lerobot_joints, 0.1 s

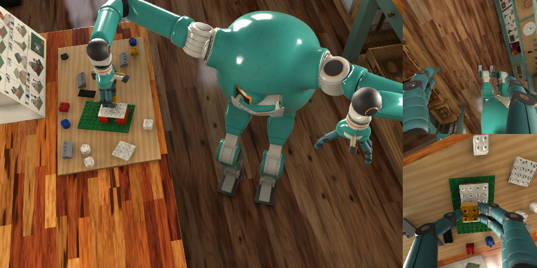R joints -40 80 82 121 103 -98 6, 290 -502 906, 4 2 -100, 99 16 5, 25, tips 0 -21 145, 12 21 146, -12 21 146. L joints 105 95 -33 121 -58 115 -27, 371 296 1032, 1 0 -100, 0 -100 0, 126, tips 0 75 145, 12 -74 147, -12 -74 147. Torso joints 348. Base. Camera 1152 112 2158, -53 -17 -83, -29 96 -1
{"right_j1.pos": -40.2, "right_j2.pos": 80.3, "right_j3.pos": 82.0, "right_j4.pos": 120.5, "right_j5.pos": 102.5, "right_j6.pos": -98.0, "right_j7.pos": 6.5, "right_grip.pos": 20, "right_thumb_x.pos": 0.0, "right_thumb_y.pos": -21.2, "right_thumb_z.pos": 144.7, "right_index_x.pos": 11.5, "right_index_y.pos": 21.2, "right_index_z.pos": 146.1, "right_middle_x.pos": -11.5, "right_middle_y.pos": 21.2, "right_middle_z.pos": 146.1, "left_j1.pos": 105.0, "left_j2.pos": 94.6, "left_j3.pos": -32.7, "left_j4.pos": 120.7, "left_j5.pos": -58.2, "left_j6.pos": 115.2, "left_j7.pos": -27.0, "left_grip.pos": 100, "left_thumb_x.pos": 0.0, "left_thumb_y.pos": 75.1, "left_thumb_z.pos": 145.4, "left_index_x.pos": 11.5, "left_index_y.pos": -74.0, "left_index_z.pos": 146.6, "left_middle_x.pos": -11.5, "left_middle_y.pos": -74.0, "left_middle_z.pos": 146.6, "t1.pos": 348.0, "forward.pos": 0.0, "left.pos": 0.0, "turn_left.pos": 0.0}

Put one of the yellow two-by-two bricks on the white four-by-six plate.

{"right_j1.pos": -40.4, "right_j2.pos": 80.3, "right_j3.pos": 81.4, "right_j4.pos": 121.1, "right_j5.pos": 101.8, "right_j6.pos": -97.4, "right_j7.pos": 6.6, "right_grip.pos": 8, "right_thumb_x.pos": 0.0, "right_thumb_y.pos": 4.0, "right_thumb_z.pos": 133.1, "right_index_x.pos": 11.5, "right_index_y.pos": 0.3, "right_index_z.pos": 138.3, "right_middle_x.pos": -11.5, "right_middle_y.pos": 0.3, "right_middle_z.pos": 138.3, "left_j1.pos": 105.0, "left_j2.pos": 94.6, "left_j3.pos": -32.7, "left_j4.pos": 120.7, "left_j5.pos": -58.2, "left_j6.pos": 115.2, "left_j7.pos": -27.0, "left_grip.pos": 100, "left_thumb_x.pos": 0.0, "left_thumb_y.pos": 75.1, "left_thumb_z.pos": 145.4, "left_index_x.pos": 11.5, "left_index_y.pos": -74.0, "left_index_z.pos": 146.6, "left_middle_x.pos": -11.5, "left_middle_y.pos": -74.0, "left_middle_z.pos": 146.6, "t1.pos": 348.0, "forward.pos": 0.1, "left.pos": 0.1, "turn_left.pos": 0.0}
